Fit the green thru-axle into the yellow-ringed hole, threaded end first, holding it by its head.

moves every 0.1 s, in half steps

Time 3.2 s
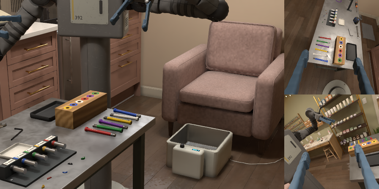C519 R375590734599507484483532407124e327636808 L491583702464573442411491544124e586574759

L500500500500500500460
L498506492500496500460
L493518481502488500460
L486534462501476498500
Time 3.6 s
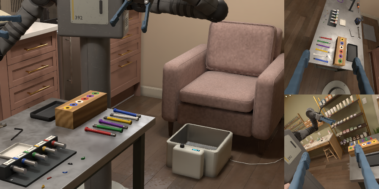C519 R375590734599507484483532407124e327636808 L490585700466574441409491541108e585574758

L477548444503464495460
L471556433503456495460
L467560428505452497460
L465560426503450497460e418486414
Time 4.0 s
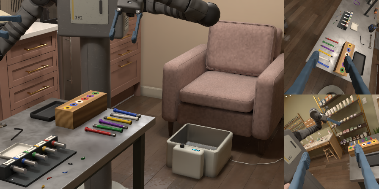C519 R375590734599507485483532407124e327636808 L485594689484576437402492517058e574577743

L465558426505450497460e418462420
L463556427505450495479e418436428
L463554427505452497500e413428433
L465554428503452497500e408434439
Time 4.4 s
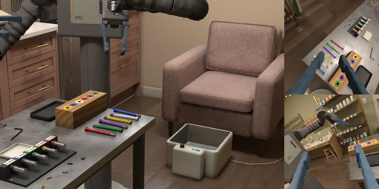C519 R375590734599507485483532407124e327636808 L479604676504578438401495487033e560568730

L468552430503452497500e403452444
L469552434504452499500e400464449
L470552438506452499500e398470456
L475552440506452500500e399472462
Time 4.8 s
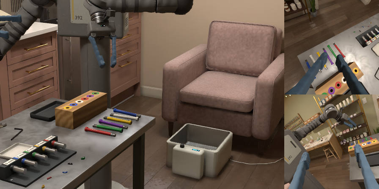C519 R375590734599507485483532407124e327636808 L473614665522580445409497459024e543561721

L477552444504452501500e399474468
L482552447504452501500e402480473
L485550450504452501500e404486479
L491550457505452503500e409490484
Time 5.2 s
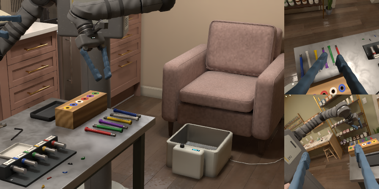C519 R375590734599507485483532407124e327636808 L470623655537582456425499434024e525557716

L496548462505452503500e415496489
L504546468503454503500e426506492
L510544473503456503500
L513540480503464503500
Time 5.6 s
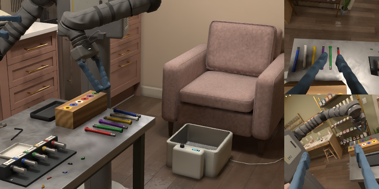C519 R375590734599507485483532407124e327636808 L471631650546584470446500416024e511558714

L515532486503470503500
L511522493502480501500
L505510497
hold
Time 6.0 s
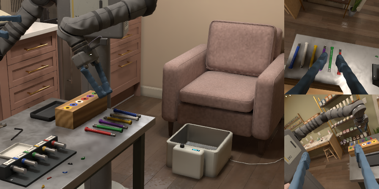C519 R375590734599507484483532407124e327636808 L473634648548584477456500410024e506562713

hold
L501502498
L514512490
L532526481
L550544471
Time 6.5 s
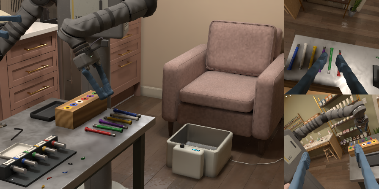C519 R375590734599507484483532407124e327636808 L475636647548584477456500410024e507563713

L561558466
L561572466498498500500e518540499
L556580469498498500500e511540501
L542584477
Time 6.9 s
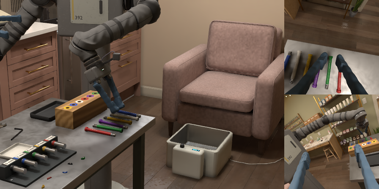C519 R375590734599507484483532407124e327636808 L485648641549584477457500410024e510570713

L529582484
L516574490
L507562494
L501546498
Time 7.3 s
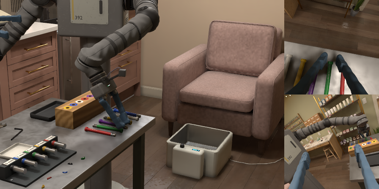C519 R375590734599507484483532407124e327636808 L489661639549584477457500410024e509578714

L500532500500500500500
hold
hold
L500502500
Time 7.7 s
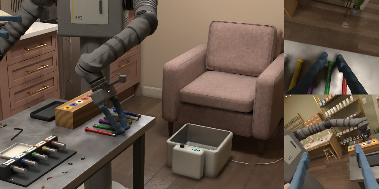C519 R375590734599507484483532407124e327636808 L489665639549584477457500410024e508581714

hold
hold
L500500500500500500486
hold
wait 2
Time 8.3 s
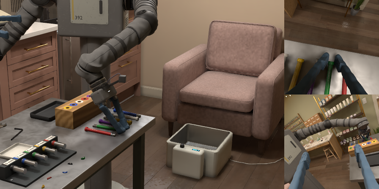C519 R375590734599507484483532407124e327636808 L489665639549584477457500410015e508581714

hold
hold
L500500500
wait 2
L498488500
L495472503
L491448504
L485428506
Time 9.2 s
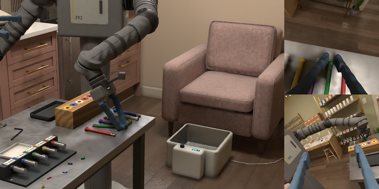C519 R375590734599507484483532407124e327636808 L489661640549584477457500410016e509578714

L476406510
L469390514
L461382518500500500500
L455382520500504498500
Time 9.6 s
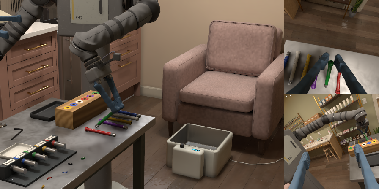C519 R375590734599507485483532407124e327636808 L484643642548584476457500410016e510566713

L449394519494514493500
L445408520489524488500
L445426518486532485500
L442436517485536483500
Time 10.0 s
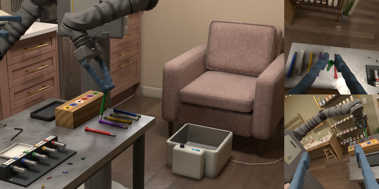C519 R375590734599507485483532407124e327636808 L475627645549580466446497416015e509554714

L440448515485538483500
L436454516483538484500
L432464517483538484500e470454512
L428472518483538484500
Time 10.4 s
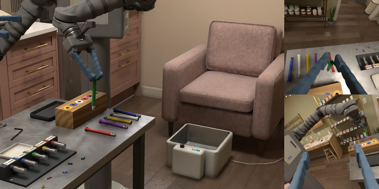C519 R375590734599507485483532407124e327636808 L464618648547571447428496431015e505547716

L424480519483536484500
L424488519486534485500
L430494516486530487500
L437498514489528488500
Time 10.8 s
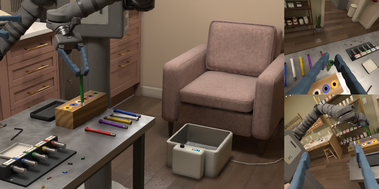C519 R375590734599507485483532407124e327636808 L451615651541561432415498447015e498542717

L449502511492522492500
L461504508492518494500e471492507
L474504504
hold
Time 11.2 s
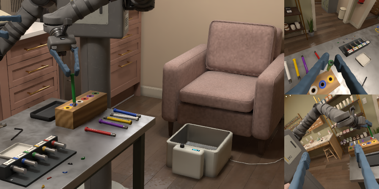C519 R375590734599507484483532407124e327636808 L443616652535555424409500458015e493541718

hold
L500498500
hold
hold
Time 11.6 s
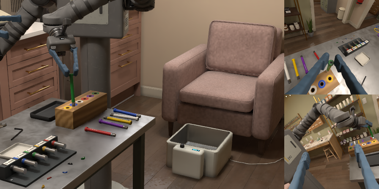C519 R375590734599507484483532407124e327636808 L443616652535555424409500458015e492541718

hold
L498500500
L494500501502500501500
L488502503505500503500
L486502503507500502500
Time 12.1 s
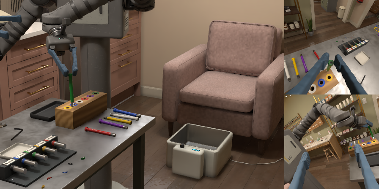C519 R375590734599507484483532407124e327636808 L442616653534557425409500458015e492541718

L486502503509500504500
L487502505510500506500
L487504505512500507500
L488506503512502507500
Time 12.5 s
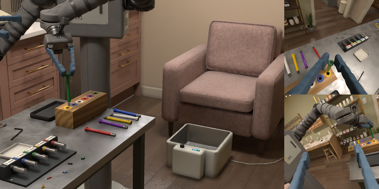C519 R375590734599507484483532407124e327636808 L439617653533563429409499458015e492542718

L490508502512502505500
L494510501
L497512503
L498514500
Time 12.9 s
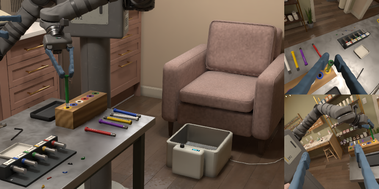C519 R375590734599507484483532407124e327636808 L438619654531566432409499458015e493544717

L500512500
L500514500
L500514500
L500514500
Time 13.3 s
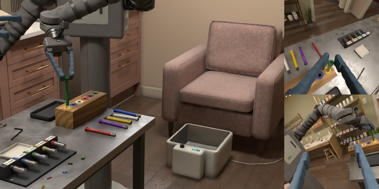C519 R375590734599507484483532407124e327636808 L438621654531566432409499459015e493545717

L500514500
L500514500
L500514500
L500512500
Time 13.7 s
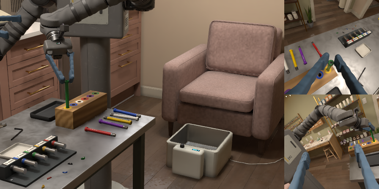C519 R375590734599507484483532407124e327636808 L438624654531566432409499458015e493547717

L500512500
L500512500
L500514500
L500514500
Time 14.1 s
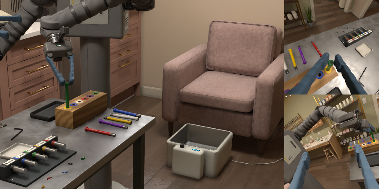C519 R375590734599507484483532407124e327636808 L438626653531566432409499459015e492548716

L500514500
L500514500
L500514502
L500514502
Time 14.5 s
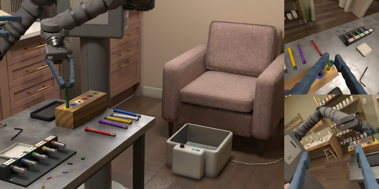C519 R375590734599507484483532407124e327636808 L438628654531566432409499459015e492550716

L498514500
L498514500
L500514500
L500514500
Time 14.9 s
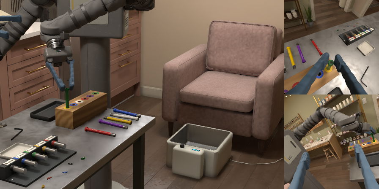C519 R375590734599507484483532407124e327636808 L438630654531566431409499458015e491551716

L500500500
hold
hold
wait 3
L500500500500500500533
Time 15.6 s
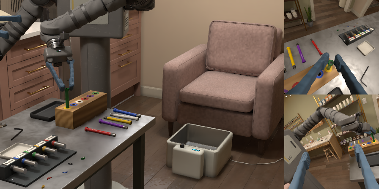C519 R375590734599507484483532407124e327636808 L438630654531566431409499459015e491551716

hold
hold
hold
hold
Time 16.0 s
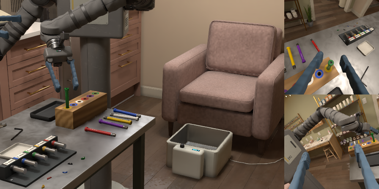C519 R375590734599507484483532407124e327636808 L438631654531566431409499459048e491551716

L500486506
L496464516
L489434532
L488408549
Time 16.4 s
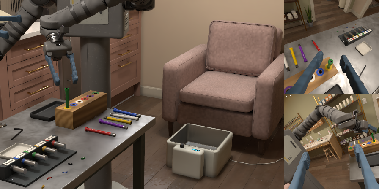C519 R375590734599507484483532407124e327636808 L437623657530566431409499459048e492547717

L488400557
L492406558
L495432545502498500500
L498462525
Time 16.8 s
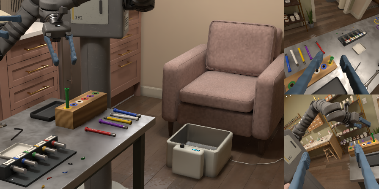C519 R375590734599507485483532407124e327636808 L436609666530566431409499459048e493535720

hold
hold
hold
hold
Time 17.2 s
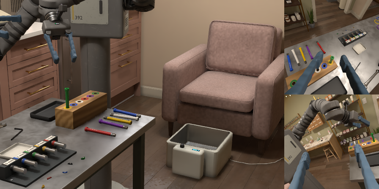C519 R375590734599507484483532407124e327636808 L436608666531566432409499458048e493534721

hold
hold
hold
hold
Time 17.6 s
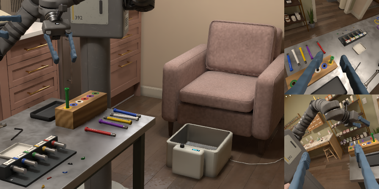C519 R375590734599507484483532407124e327636808 L436608666531566432409499458048e493534721

done
